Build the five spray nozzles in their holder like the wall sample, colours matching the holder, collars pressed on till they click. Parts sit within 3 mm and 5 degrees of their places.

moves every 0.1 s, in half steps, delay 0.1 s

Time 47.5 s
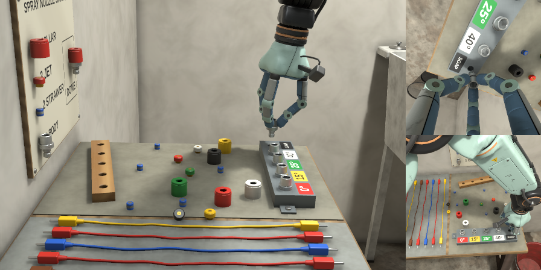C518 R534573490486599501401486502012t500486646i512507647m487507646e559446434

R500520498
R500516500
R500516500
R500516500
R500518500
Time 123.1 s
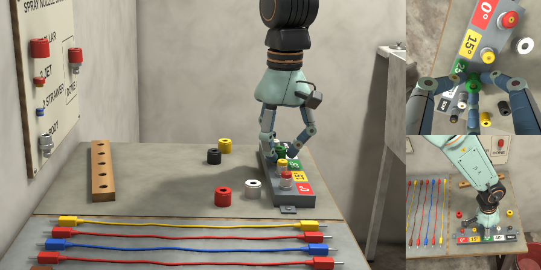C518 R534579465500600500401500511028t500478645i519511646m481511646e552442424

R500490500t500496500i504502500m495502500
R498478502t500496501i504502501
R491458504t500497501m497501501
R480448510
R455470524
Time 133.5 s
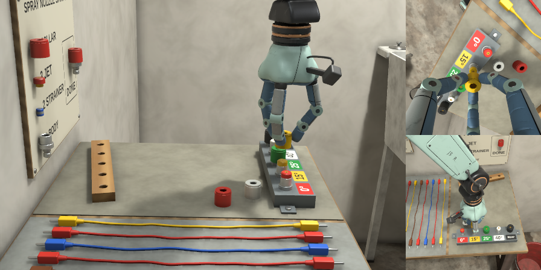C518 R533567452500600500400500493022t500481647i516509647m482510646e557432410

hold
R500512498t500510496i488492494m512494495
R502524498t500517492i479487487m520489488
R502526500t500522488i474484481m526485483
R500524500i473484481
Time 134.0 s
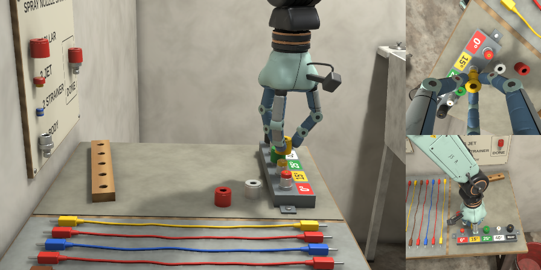C518 R534571452500600500400500493020t500483646i515509646m483510645e555434413

R500522500
R500522500
R500522500
R500522498
R500522500
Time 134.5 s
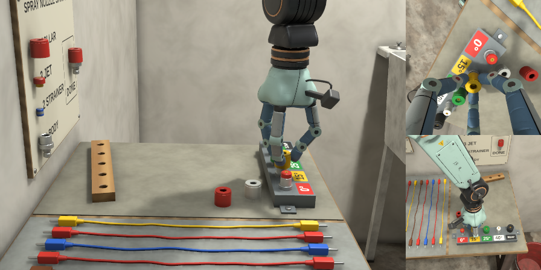C518 R534576452500600500400500493020t500483646i515509646m483510645e553436416

R500522500
R500520500
R500524500t500523487i471483478m528483481
Rt500526484i468481474m531482477
Rt500528482i465480471m533480474
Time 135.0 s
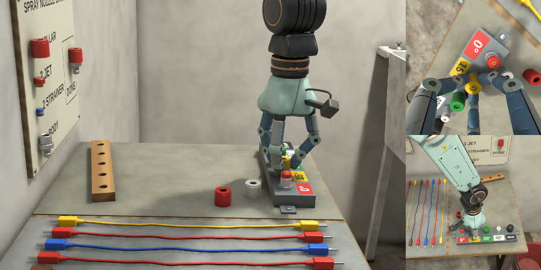C518 R534579452500600500400500493019t500483645i514509645m483510645e551438418

hold
R500520500
R500518500t500522488i472484481m526485483
R500510500t500508497i490494495m510494496
R500500500t500499500i501500500m499500500
R500500500t500497500i502501500m498501500
Rt500496500i503502500m497502500
hold
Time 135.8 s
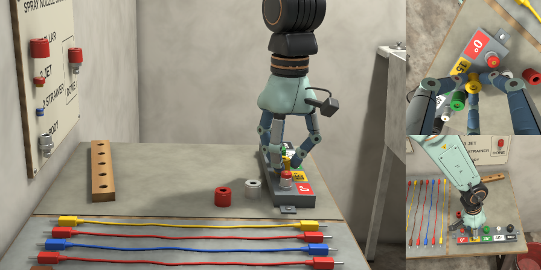C518 R534579452500600500400500493024t500481645i517510645m481511645e551438418

Rt500498500i502501500m498501500
R500496502t500496500i504502500m497501500
R500484500t500495501i505503501m498501501
R496470497t500495501m498501501
R480456488
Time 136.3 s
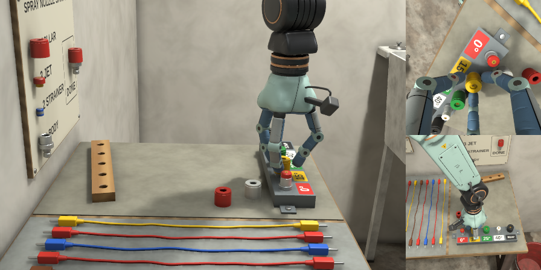C518 R534578452500600500400500493033t500476646i521512646m478513645e552437417

R458452476i502501500m499501501
R435480459t500499500
R418516450i501500500
R412534449
R425538457
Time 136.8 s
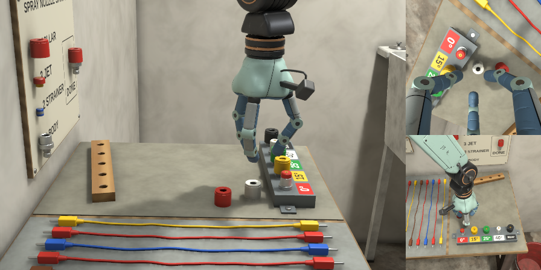C518 R520572444501600500400501493039t500472646i524514646m476514647e549435409

R449534468
R473528483
R489514494
hold
R500500500
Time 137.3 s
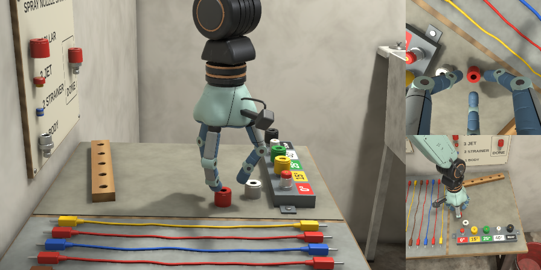C518 R508579436501600500400501493039t500472646i524514646m476514647e540441408

hold
hold
R502520500t500505500i496498500m504497500
R502538500
R500532502t500505500i496498500m504497500
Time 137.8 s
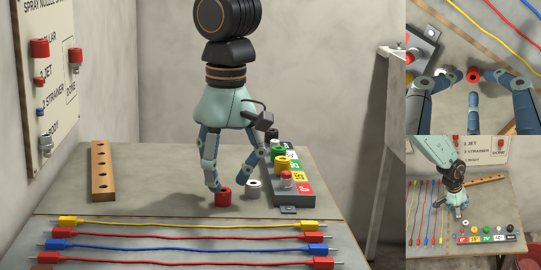C518 R508581436500600500400500493038t500473646i524513646m477514647e539442409

R498518500t500505500i496498500m504497500
R500506500t500505500i496498500m504498500
Rt500505500i496498500m505498500
R500500500t500505500i496498500m505498500
R502498500t500502499i497498498m504498498
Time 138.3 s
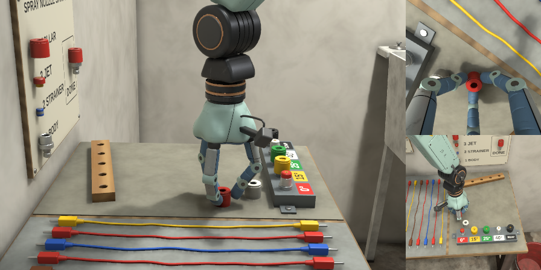C518 R508586436500600500400500493024t500481647i518511647m483510647e536445411

R508486500t500505497i493495496m508495495
R518472501t500506497i491495496m509494495
R548456507t500506497i492496496m508495496
R575446510
R590442511
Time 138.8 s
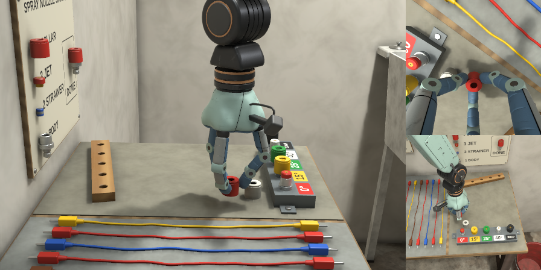C518 R515578438500600500400500493022t500482646i517510646m484509646e546437408

R588444511i493496497
R568458509
R542476506
R520488504
hold
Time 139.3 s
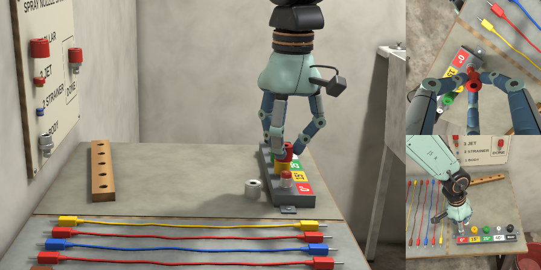C518 R533567440500600500400500493022t500482646i517510646m483509646e558429404

hold
hold
hold
R500514502t500513494i484490492m517491491
R502526502t500523487i473483481m528485480
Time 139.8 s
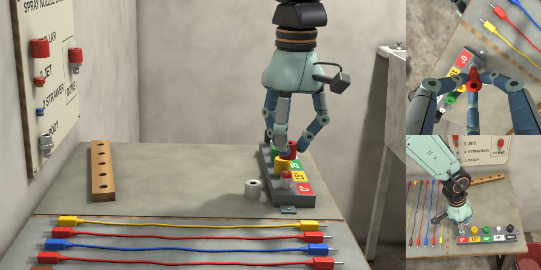C518 R533567440500600500400500493022t500482646i517510646m484509646e557430404

R502528502t500529481i466480472m535481471
R500524500m535481471
R500522500t500528482i467480473
R500522500t500527483
R500522500
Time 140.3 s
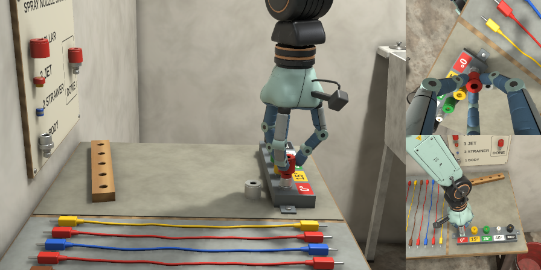C518 R533574440500600500400500493019t500484645i516510645m485509646e553433408

R500522500
R500522500
R500522500
R500520500
R500524500
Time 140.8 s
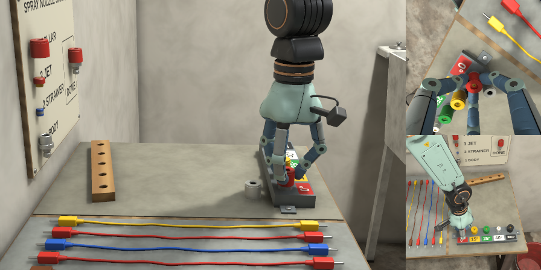C518 R533579440500600500400500493019t500484645i516510645m485509645e550436412

R500524502
hold
hold
R500510500t500521488i473484482m526484482
R500500500t500507497i490494496m510494496
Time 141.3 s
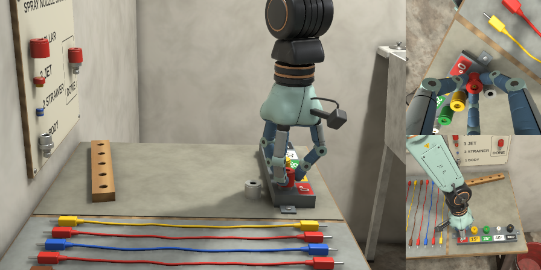C518 R533580440500600500400500493019t500484645i517510644m485509644e550436413

R500500500t500499500i501500500m500501500
Rt500497500i502501500m498501500
Rt500497500i503502500m497502500
hold
Rm499501500
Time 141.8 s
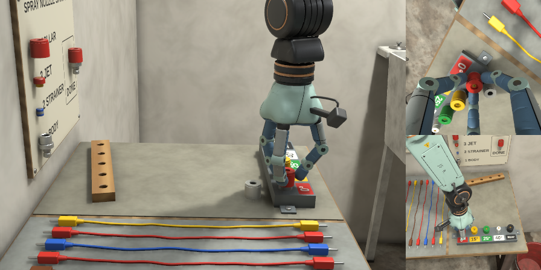C518 R533579440500600500400500493027t500479645i520512645m482511645e550436412

Rt500496500i502501500m497502500
R500496500t500495501i502501501m496502501
R500488500500504500500t500495501i503501501m495502501
R500476500500516500500t500496501i502501501
R500466500500528500500i502501501
R498456500500536500500
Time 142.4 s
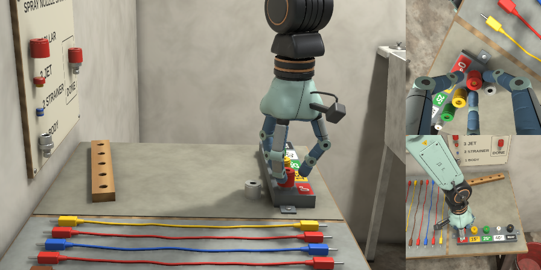C518 R533577440500600500400500498036t500474646i523513646m477513646e552434410

R496446501500538500500m499501500
R491440502500536500500
R485442505500536500500
R468468508500536500500
R455498514500536500500
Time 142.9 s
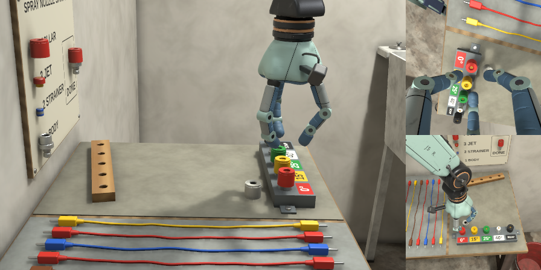C518 R531562441500600500405500533039t500472646i524514647m476514646e560427401

R457530512500536500500
R466550510500536500500
R477558506500536500500
R487556504500536502500
R494548501500536502500
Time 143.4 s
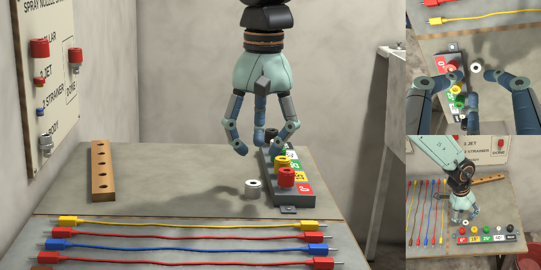C518 R521572443501600500424501566039t500472646i524514647m476514646e549435410

R498536502502534500500
R498526500502530500500
R498516500500520500500
R500506500500510500500
hold
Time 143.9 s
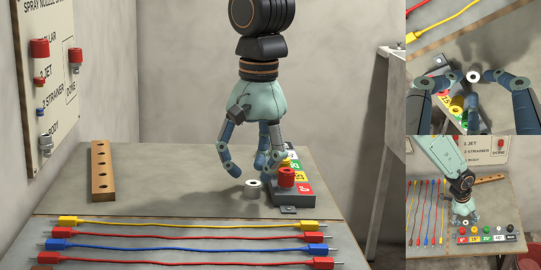C518 R520579444500600500444500583039t500472646i524514647m476514646e545439413

hold
hold
hold
R500520500t500505500i495498500m504498500
R500538500
R500534500t500505500i495497500
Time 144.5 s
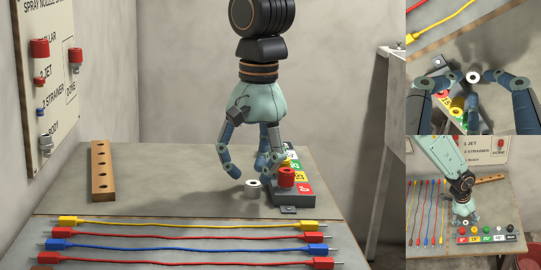C518 R520582443500600500444500583035t500475647i522513647m477513646e543442415

R500516500t500505500i495497500m504498500
Rt500505500i495497500m503498500
Rt500505500i495497500m504498500
Rt500499500i499499499m504498500
Rt500503498i496497497m503498498
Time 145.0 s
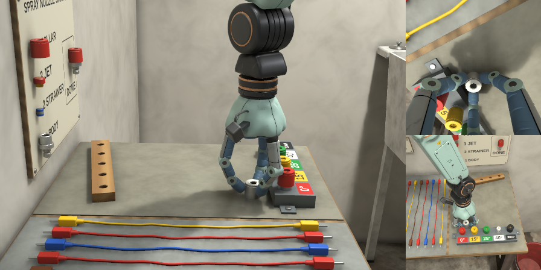C518 R520585444500600500444500583024t500481647i516510648m481511647e542443416

R500490500500492500500t500506497i492495495m507496496
R502476500500484500500t500508497i491495496m507496496
R502452502500476500500
R503432507500468500500t500506498
R507420518500464500500
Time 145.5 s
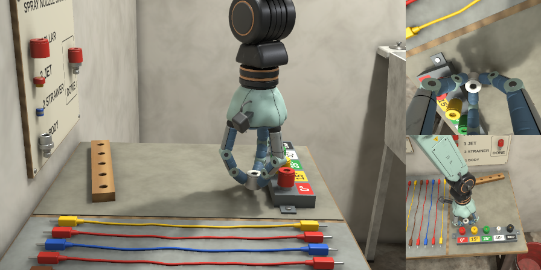C518 R521578444500600500433500574022t500482646i516509646m482510646e547437411

R511416529498464500500
R519430548498464500500
R526444568500464500500
R532460579500464500500
R533472584500464498500
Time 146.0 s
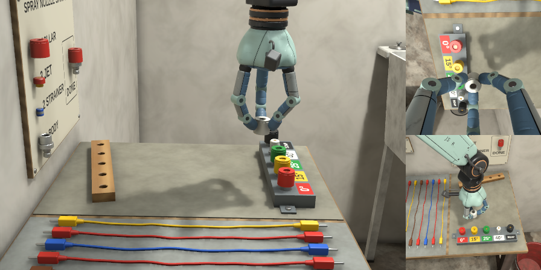C518 R525559457499600500412499547022t500481646i515509646m482510646e558431409

R534486586500464498500
R532504579500466500500
R524534557500466500500
R512556533502466500500
R505550515502470500500
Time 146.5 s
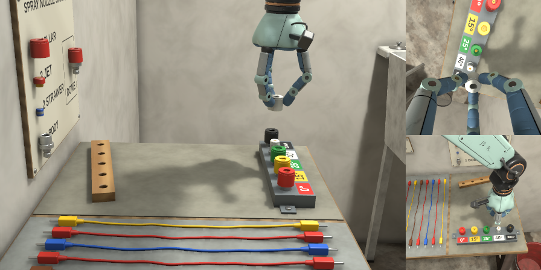C518 R534561476500600499401500515022t500481646i515509646m482510646e557437422

R501532504502480500500
R500516498502490500500
hold
hold
hold
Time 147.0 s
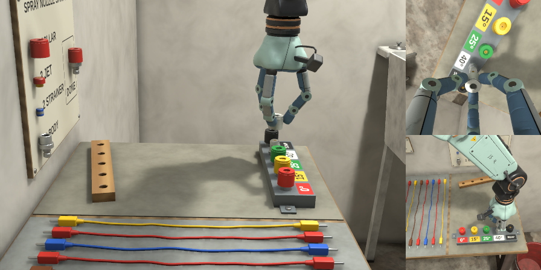C518 R534567477499600500400499502022t500481646i515509646m482510646e556439424

hold
R500512500501500496500t500514494i484489491m516491492
R500524500501500494500t500524486i473483480m528484481
R500526500t500529481i466479471m535480472
R500524500t500524486i471482479m529484480
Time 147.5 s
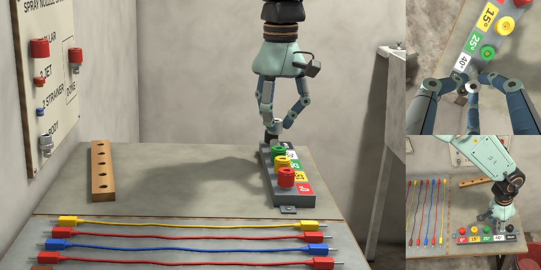C518 R534571477502600501400502502019t500483645i515509646m483510645e554441426

R500522500t500520489i475484483m525486484
R500522500
R500522500
R500522500
R500524500
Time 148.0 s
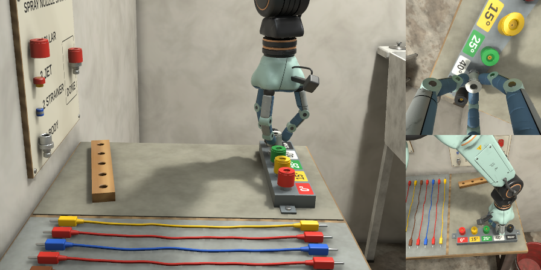C518 R534577477502600500400502502020t500483645i515509646m483510645e553445429

R500524500
R500520500
R500526500t500523487i471482479m528484481
Rt500525484i468481474m531482477
R500522500t500528482i465480471m533481474
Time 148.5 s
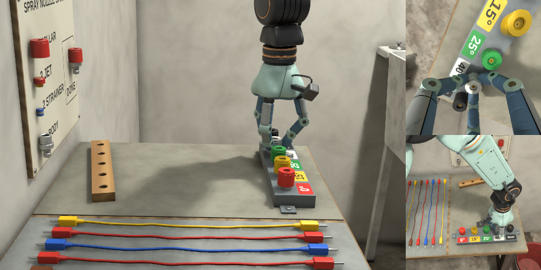C518 R534579477502600501400502502019t500483645i515508645m484510644e552446430

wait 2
R500510500t500522488i472484481m526485483
R500502500t500508497i489494495m510494496
R500502500t500499500i501500500m499500500
R500502500t500497500i502501500m498501500
Rt500496500i503502500m497502500
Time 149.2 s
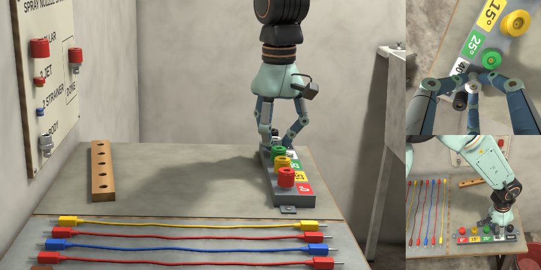C518 R534579477502600501400502502023t500481646i516509646m482510645e552446430

hold
hold
R500488500t500498500i503502500
R500472500t500497500i503502500m498501501
R496450501t500497501i503502501
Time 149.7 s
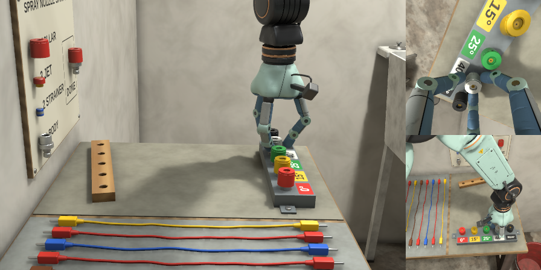C518 R534578477502600501400502502030t500477646i520511646m480512645e553444428

R485432501m498501501
R461426501i502501501
R439430500t500499500m499501501
R428444503
R431458501
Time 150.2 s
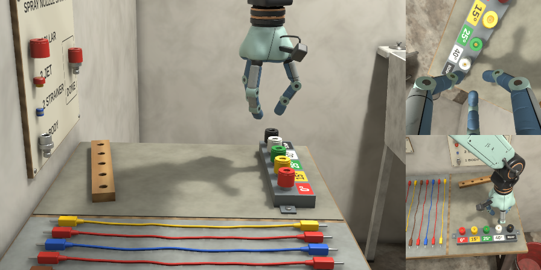C518 R524560477502600501400502502036t500474647i523513647m478513646e553438420

R449472500
R469484500
R485494501
hold
hold
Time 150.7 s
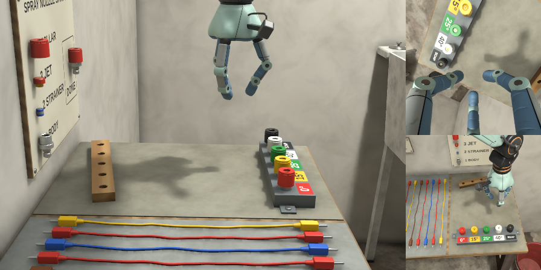C518 R514554478502600501400502502036t500473647i523513647m477513647e551439419

hold
hold
hold
hold
hold
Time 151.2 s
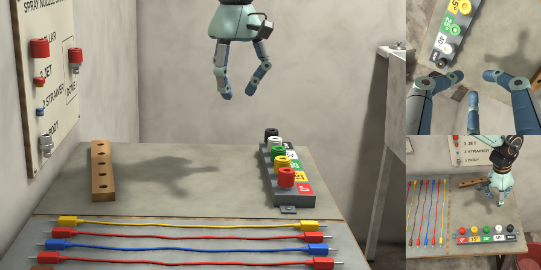C518 R514554478502600501400502502036t500473647i523513647m477513647e551439419

hold
hold
hold
hold
hold
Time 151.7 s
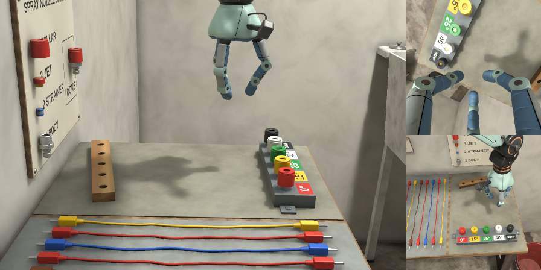C518 R514554478502600501400502502036t500473647i523513647m477513647e551439419

done
